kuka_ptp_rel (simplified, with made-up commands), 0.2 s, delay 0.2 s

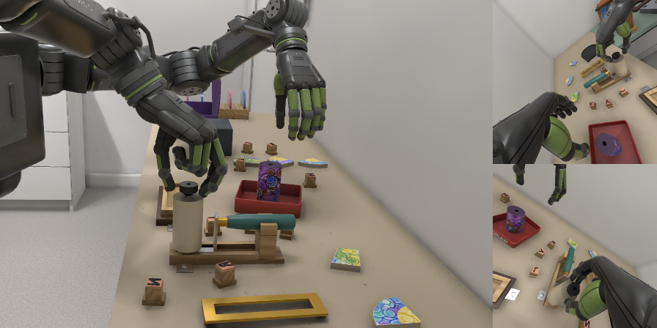R joints 122 24 -106 120 77 -73 93, 425 -18 119, -1 0 -100, 99 11 -1, 35, tips 15 22 124, 23 71 125, 6 72 126, -10 41 64, -21 39 59. L joints 84 43 -54 80 98 -88 -27, 542 208 166, -1 0 -100, -44 90 0, 64, tips 15 -7 124, 21 -86 126, 4 -86 125, -13 -87 121, -28 -89 109. Torso joints 275. Base. Camera 615 -640 358, -16 94 -30, 98 19 6

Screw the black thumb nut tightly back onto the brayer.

R: PTP_REL {A1 -3.05, A2 3.99, A3 1.42, A4 -3.07, A5 9.47, A6 7.71, A7 -26.89}
R: GRIP(35.1)
L: PTP_REL {A1 -0.06, A2 0.03, A3 0.00, A4 0.07, A5 -0.01, A6 0.05, A7 0.01}
L: GRIP(63.9)
